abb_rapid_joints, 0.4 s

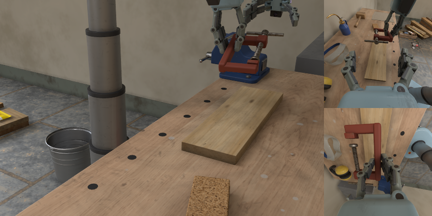R joints 29 -4 80 1 -102 -96, 555 -190 180, 13 9 -99, -98 -14 -14, 17. L joints 38 -5 46 66 -79 91, 592 -27 222, 10 -93 -35, -99 -12 4, 104. Torso joints 691. Camera 867 -1009 393, -48 78 -39, 85 52 0
T_ROB_R: MoveAbsJ [29.5,-4.1,79.9,1.1,-101.7,-96.3], vmax, fine, tool0;
T_ROB_R: g_MoveTo 17.2;
T_ROB_L: MoveAbsJ [38.4,-5.4,45.8,66.0,-78.7,90.5], vmax, fine, tool0;
T_ROB_L: g_MoveTo 104.0;
Set_torso [690.7];

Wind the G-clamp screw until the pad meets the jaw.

T_ROB_R: MoveAbsJ [29.4,-6.8,81.1,-0.2,-102.3,-94.9], vmax, fine, tool0;
T_ROB_R: g_MoveTo 0.5;
T_ROB_L: MoveAbsJ [37.1,-6.6,46.3,68.8,-74.4,93.9], vmax, fine, tool0;
